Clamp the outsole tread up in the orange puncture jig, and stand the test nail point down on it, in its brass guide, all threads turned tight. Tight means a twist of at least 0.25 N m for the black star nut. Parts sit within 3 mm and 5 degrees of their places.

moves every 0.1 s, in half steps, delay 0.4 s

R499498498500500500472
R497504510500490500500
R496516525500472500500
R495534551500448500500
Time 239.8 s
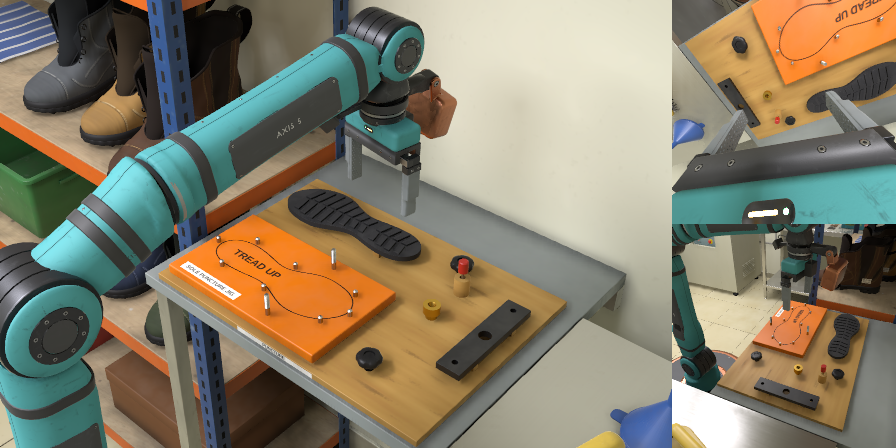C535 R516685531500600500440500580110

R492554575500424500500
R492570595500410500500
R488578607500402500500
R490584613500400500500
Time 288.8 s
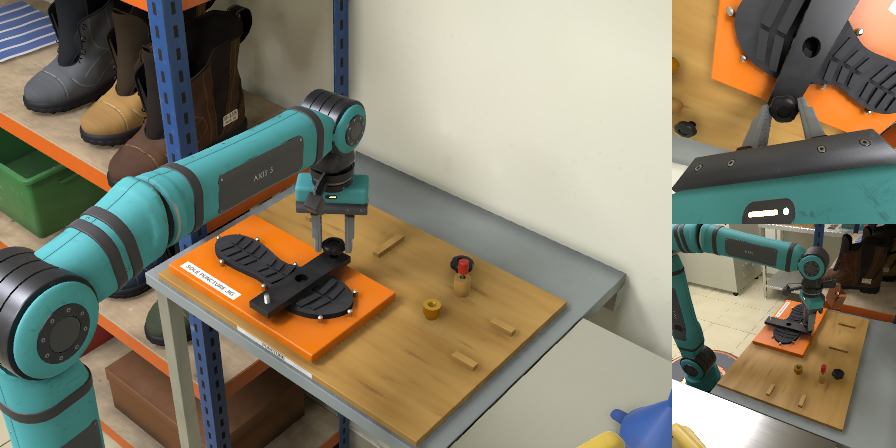C535 R499725551500600500402501520038

R498496497500648500500
R496496498502648499500
R496496498502648499500
R497496500502648499500
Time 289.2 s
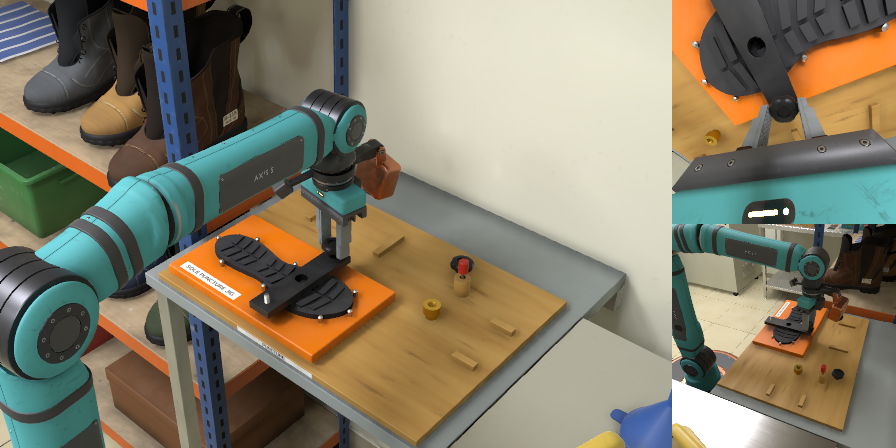C535 R499725551500600500449501586038

R497496500502648499500
R497496500502648499500
R497496500502648499500
R497496500502648499500
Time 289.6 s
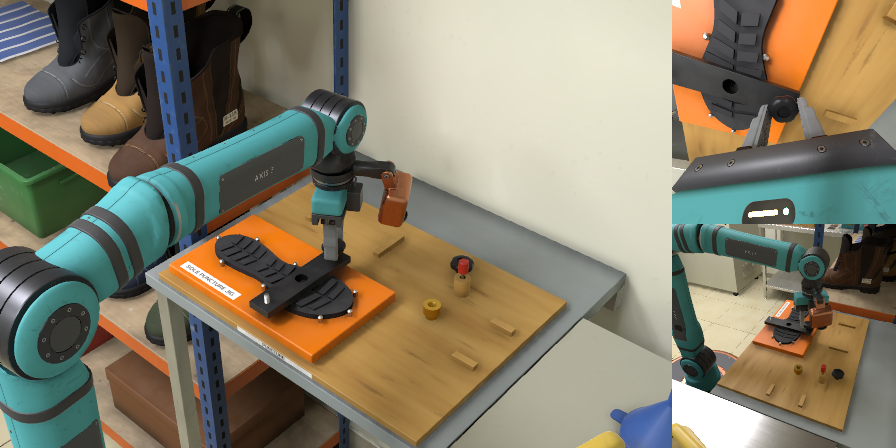C535 R499725551500600499530500595038

R497496500502648499500
R497494500502640499500
R499494498500602500500
hold
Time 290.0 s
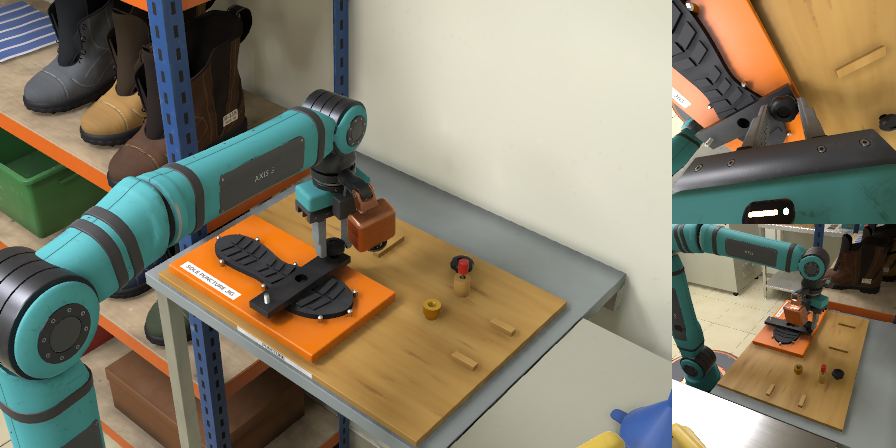C535 R499725551500600499591500542038

R499494498500522500500
hold
hold
hold
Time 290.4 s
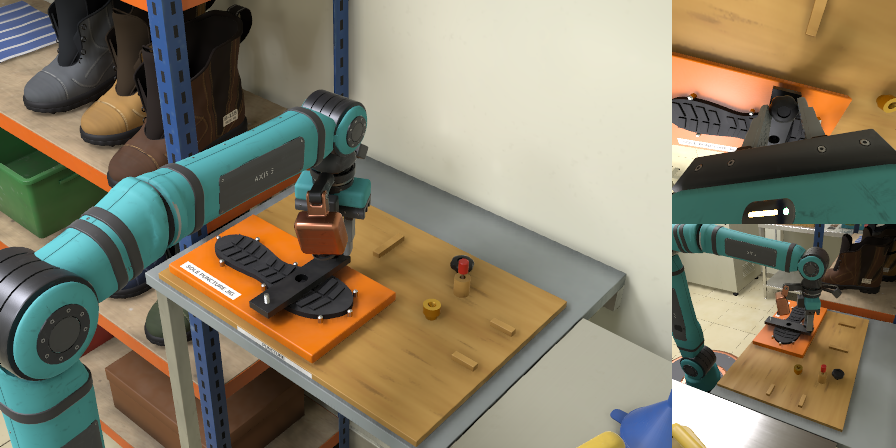C535 R499725551500600500594500466038

R499494498499500498514
hold
hold
hold
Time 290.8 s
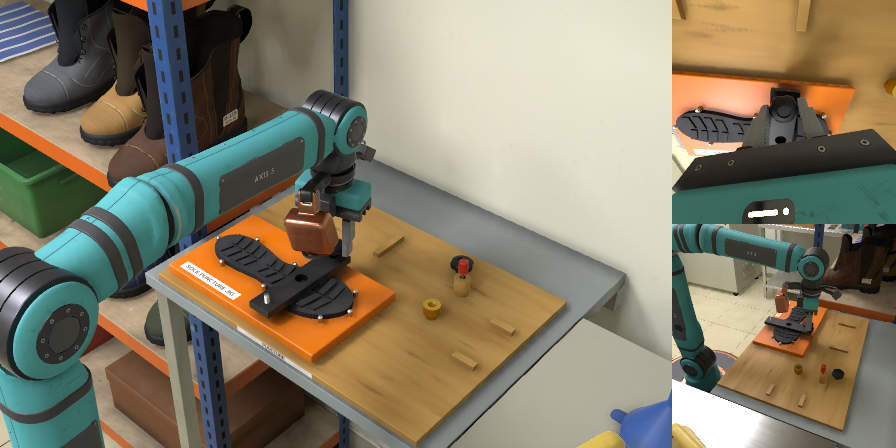C535 R499725551499600500590501457038

R499490498
R499472498
R502456499
R509448499
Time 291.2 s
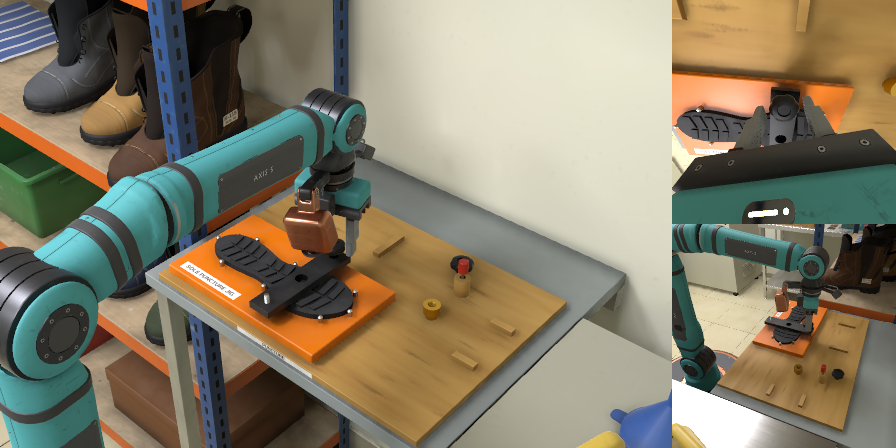C535 R499724551500600500590500457052

R516452498500488500504
R526462499500466500500
R533472498500436500500
R539482499500406500500
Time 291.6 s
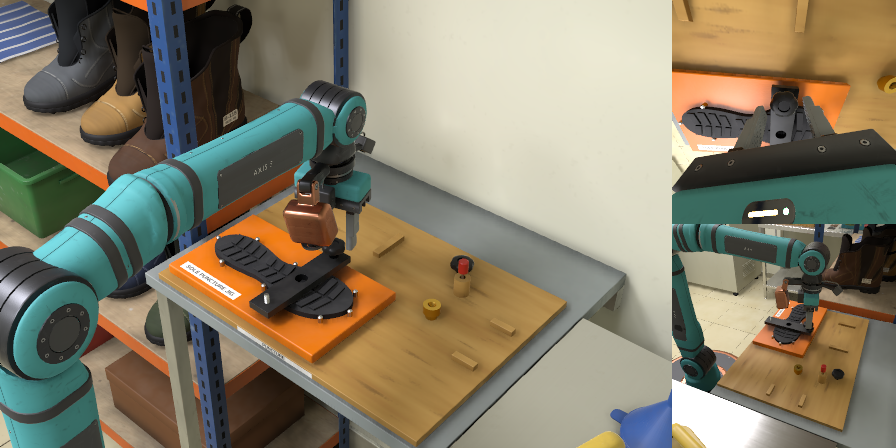C535 R499720551500600500590500457052

R542486500500386500500
R542490500500374500500
R542494500500372500500
R543498499502370499500
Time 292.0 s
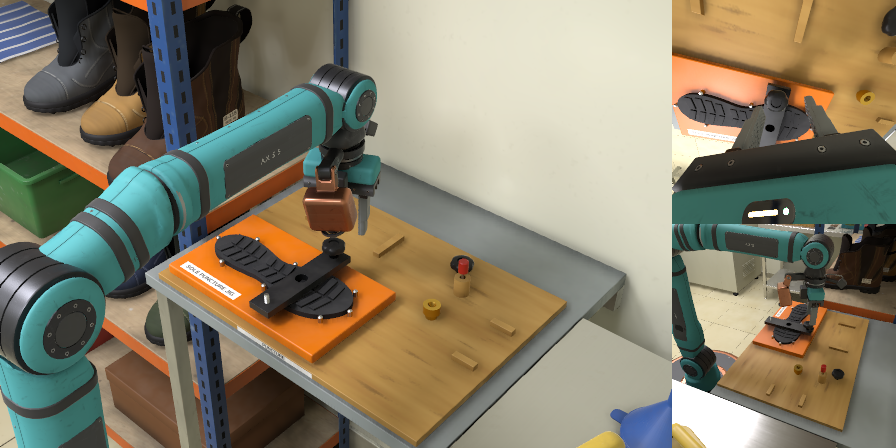C535 R503714551500600500598500478056

R543500499502370499500
R543500499502370499500
R542500500500370500500
R543504499500370500500
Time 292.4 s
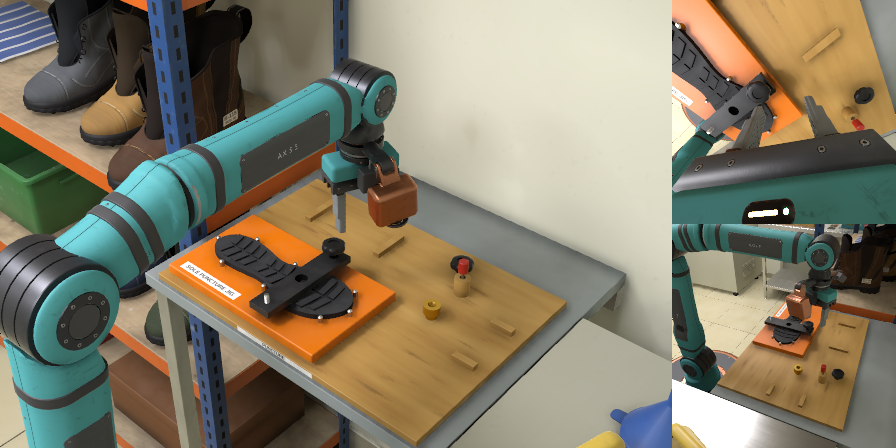C535 R510713551500600499589500546056

R542506500500370500500
R542506500502370499500
R542506500502370499500
R543506499500370500500
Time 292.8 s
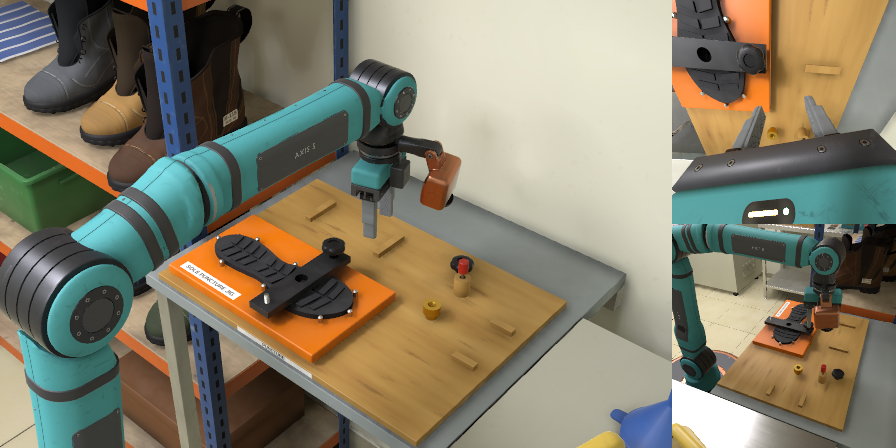C535 R518713552500600500535500594056

R543508499500380500500
R543510499500396500500
R553514499502426499500
R570522499502458499500
